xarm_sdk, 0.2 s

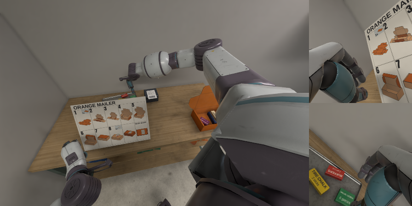R 815 -401 956, 0 0 -100, 96 -29 0, 57, tips 21 19 153, 30 97 155, 5 97 155. L 534 93 982, 61 6 -79, -79 -7 -61, 13, tips 21 -42 153, 30 -75 154, 6 -75 154. Base. Head -42 45. Camera 123 -55 1523, 53 -47 -71, -67 -74 0
right.set_servo_cartesian([814.7, -400.8, 955.9, -179.7, 0.1, 72.9])
right.set_gripper_position(409)
right.move_thumb(21.4, 19.3, 153.2)
right.move_index(30.0, 96.8, 154.6)
right.move_middle(5.4, 97.1, 154.5)
left.set_servo_cartesian([534.5, 92.6, 981.9, -142.2, 0.3, -84.5])
left.set_gripper_position(91)
left.move_thumb(21.3, -41.5, 153.5)
left.move_index(30.0, -74.7, 154.5)
left.move_middle(6.3, -74.5, 154.5)
base.move(0.0, 0.0, 0.0)
head.move(-42.0, 44.9)

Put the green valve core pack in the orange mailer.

right.set_servo_cartesian([814.7, -399.4, 917.9, -179.7, 0.2, 72.9])
right.set_gripper_position(412)
right.move_thumb(21.4, 19.0, 153.2)
right.move_index(30.0, 97.0, 154.6)
left.set_servo_cartesian([534.7, 92.7, 981.8, -142.2, 0.3, -84.5])
left.move_thumb(21.3, -41.4, 153.5)
left.move_index(30.0, -74.6, 153.8)
base.move(0.2, 0.1, 0.0)
head.move(-41.8, 44.9)
